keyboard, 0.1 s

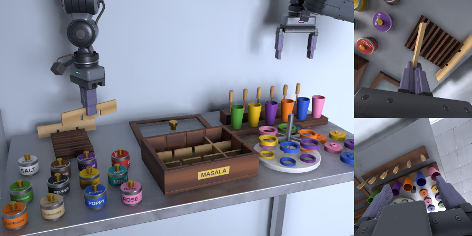R 376 262 1198, 0 100 0, 100 0 8, 94. L -235 361 956, 0 100 0, -69 0 73, 5. Base. Camera 479, 0 37 93, 100 0 0

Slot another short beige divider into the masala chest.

L> d18 s7 q4 x5
